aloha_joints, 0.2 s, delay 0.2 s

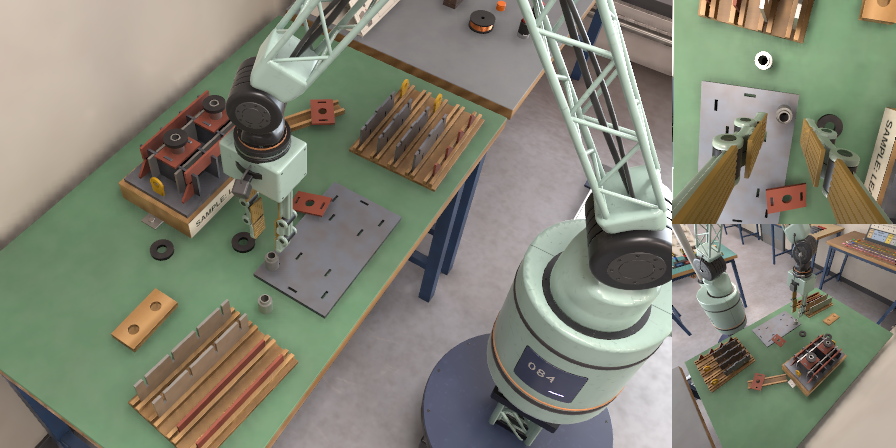R joints 66 25 122 0 32 -66, 276 -556 949, 0 0 -100, 0 -100 0, 45. Torso joints 65. Base. Camera 878 -60 2001, -52 -31 -80, -54 84 3
[1.152, 0.443, 2.135, -0.006, 0.567, -1.143, 0.25, 0.065, 0.000, 0.000, 0.000]

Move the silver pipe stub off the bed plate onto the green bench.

[1.152, 0.431, 2.130, -0.006, 0.583, -1.143, 0.25, 0.022, 0.000, 0.000, 0.000]
